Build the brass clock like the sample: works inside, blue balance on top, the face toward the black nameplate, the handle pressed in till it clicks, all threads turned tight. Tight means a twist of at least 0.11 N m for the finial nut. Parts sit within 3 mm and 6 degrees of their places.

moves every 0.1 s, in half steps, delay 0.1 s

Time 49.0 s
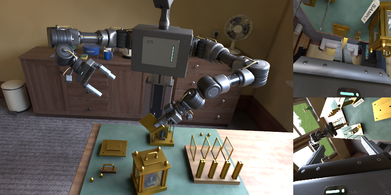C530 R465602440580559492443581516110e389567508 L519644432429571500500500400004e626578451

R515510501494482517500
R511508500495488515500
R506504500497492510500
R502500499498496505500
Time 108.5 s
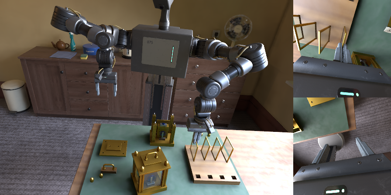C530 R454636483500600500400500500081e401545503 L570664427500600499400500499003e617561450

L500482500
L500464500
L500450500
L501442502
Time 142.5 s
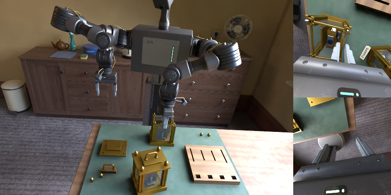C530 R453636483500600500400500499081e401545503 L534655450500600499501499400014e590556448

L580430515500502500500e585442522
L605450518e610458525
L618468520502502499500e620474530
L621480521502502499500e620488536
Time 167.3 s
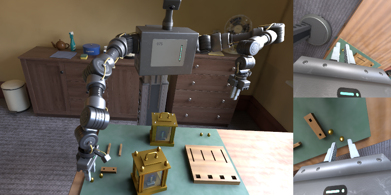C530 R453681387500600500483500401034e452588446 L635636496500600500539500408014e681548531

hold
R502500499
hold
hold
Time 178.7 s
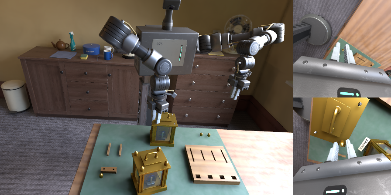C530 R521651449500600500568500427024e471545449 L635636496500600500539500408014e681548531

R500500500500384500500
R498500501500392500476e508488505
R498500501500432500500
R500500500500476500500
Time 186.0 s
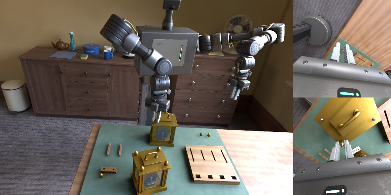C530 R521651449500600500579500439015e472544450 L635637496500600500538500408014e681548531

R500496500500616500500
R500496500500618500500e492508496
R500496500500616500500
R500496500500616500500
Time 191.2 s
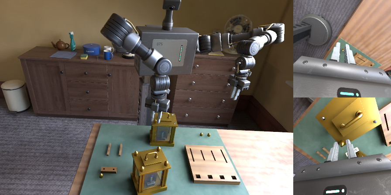C530 R521651449500600500597500474024e473543451 L635637496500600500539500408014e681548531

R500500500500476500500
hold
hold
hold
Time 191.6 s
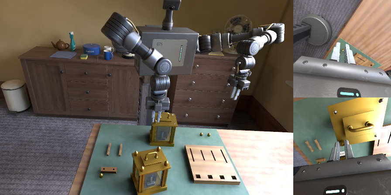C530 R521651449500600500600500504015e473542451 L635636496500600500538500408014e681548531

R500500500500508500500
R500500500500550500500
R500498500500594500500e497506497
R500498500500612500500
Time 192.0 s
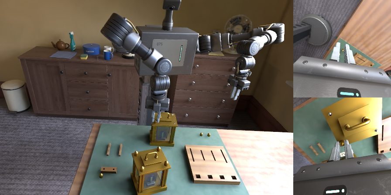C530 R521651449500600500597500477015e473542451 L635637496500600500539500408014e681548531

R500498500500614500500
R500498500500616500500e490510495
R500498500500616500500
R500498500500616500500
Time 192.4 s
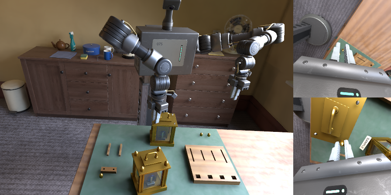C530 R521651449500600500545500411015e471545450 L635637496500600500539500408014e681548531

R500498500499616498500e492510496
R500496500499616498500
R500496500500616500500
R500496500500616500500
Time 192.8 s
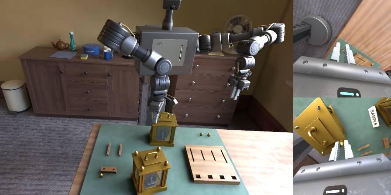C530 R521651449500600500459500409015e469548448 L635637496500600500539500408014e681548531

R500496500500616500500e495508498
R499496498500616500500
R499496498500618500500
R499496498500616500500e493508498
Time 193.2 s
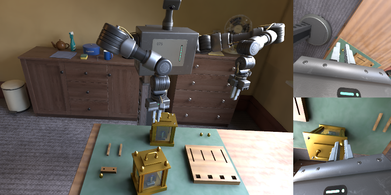C530 R521651449500600500401500485015e467552447 L635637496500600500539500408014e681548531

R499496498498616501500
R499496498498618501500
R499496498500616500500e495508498
R499496498500616500500
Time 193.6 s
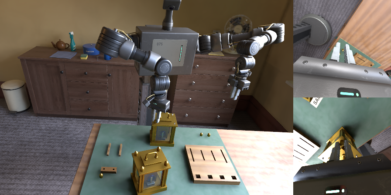C530 R521651449500600500419500558015e467554447 L635636496500600500539500408014e681548531

R499496498500618500500
R499496498500616500500e497506499
R499496498500616500500
R497496499500618500500
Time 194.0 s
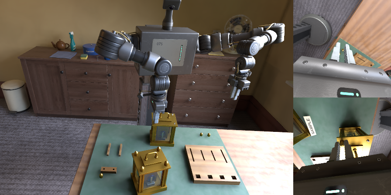C530 R521651449500600500505500600015e466557446 L635636496500600500539500408014e681548531

R497496499500618500500
R498496501500616500500e500504500
R498496501500608500500
R500496500500566500500
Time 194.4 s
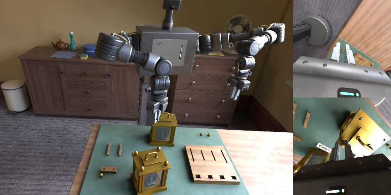C530 R521651449500600500573500568015e465559446 L635637496500600500539500408014e681548531

R500496500500522500500
R500496500500504500500
hold
R500496500500492500510
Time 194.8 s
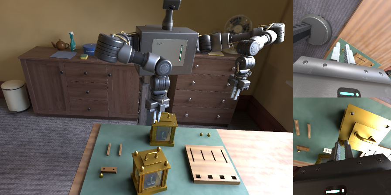C530 R521651449500600500585500552015e465560445 L635636496500600500538500408014e681548531

R500498500500450500500
R498498501500406500500
R498500501500386500500e506484504
R498502501500384500500
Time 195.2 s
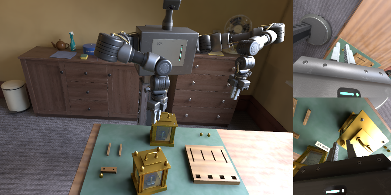C530 R521651449500600500542500591025e465558446 L635637496500600500538500408014e681548531

R501502502500382500500
R500500500500382500500
R500500500500384500500e508484504
R500500500500384500500
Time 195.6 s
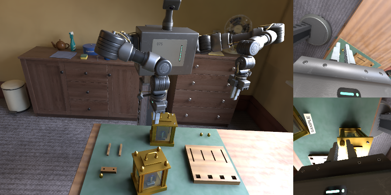C530 R521651449500600500466500594025e465557446 L635637496500600500538500408014e681548531

R498500501498384501500
R500498500498384501500
R500498500500384500500e508484505
R500500500500384500500
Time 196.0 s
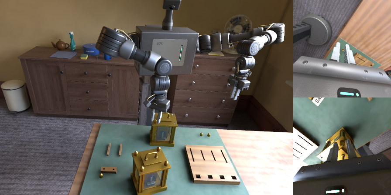C530 R521651449500600500406500533025e467554447 L635637496500600500539500408014e681548531

R500500500500384500500
R500500500500384500500e506486504
R500500500500384500500
R498498501500384500500
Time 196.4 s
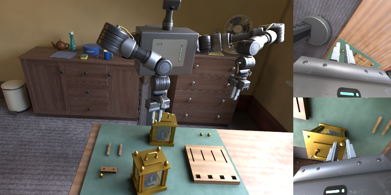C530 R521651449500600500421500439025e469550448 L635637496500600500539500408014e681548531

R500498500500382500500e506484504
R500500500500384500500
R501500502500384500500
R498500501500384500500e507486506
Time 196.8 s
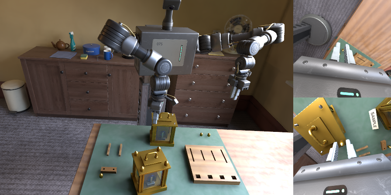C530 R521651449500600500497500400025e470547449 L635637496500600500539500408014e681548531

R500500500500384500500
R500500500500384500500
R500498500500384500500e508484505
R500498500500384500500
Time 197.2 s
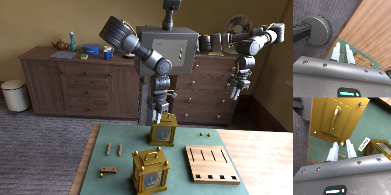C530 R521651449500600500568500427025e471545450 L635636496500600500539500408014e681548531

R500500500500384500500
R498500501500390500475e508488505
R498500501500434500500
R500500500500476500500
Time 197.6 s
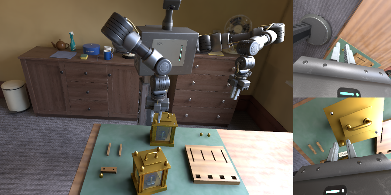C530 R521651449500600500600500499025e473542451 L635636496500600500539500408014e681548531

hold
hold
hold
R500500500500508500500
R500498500500550500500
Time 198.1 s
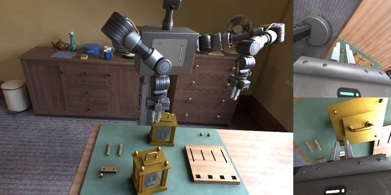C530 R521651449500600500600500503015e473542451 L635637496500600500539500408014e681548531

R500496500500594500500
R500496500500614500500e492508496
R500496500500616500500
R500496500500616500500
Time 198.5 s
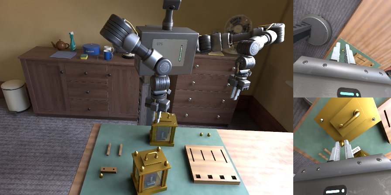C530 R521651449500600500579500438015e472544450 L635637496500600500538500408014e681548531

R500496500500618500500e492508496
R500496500500616500500
R500496500500614500500
R500496500500618500500e492510496
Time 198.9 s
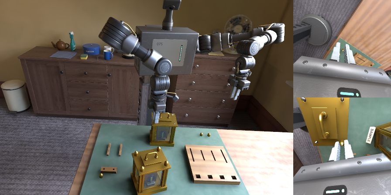C530 R521651449500600500513500401015e470546449 L635636496500600500539500408014e681548531

R500496500500618500500
R500496500500618500500
R500496500500618500500e495508498
R500496500499616498500
